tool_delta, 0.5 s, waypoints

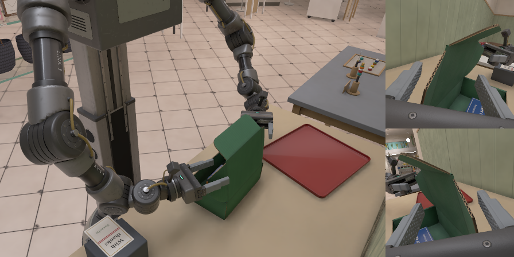R 90 614 662, 90 -7 42, 42 -8 -91, 80. L 232 614 848, -17 -6 -98, -98 8 17, 79. Base. Camera 792, 2 58 82, 100 -4 0

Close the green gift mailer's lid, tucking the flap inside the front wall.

R512493523551495511528 L512507522449496490529 B500500500
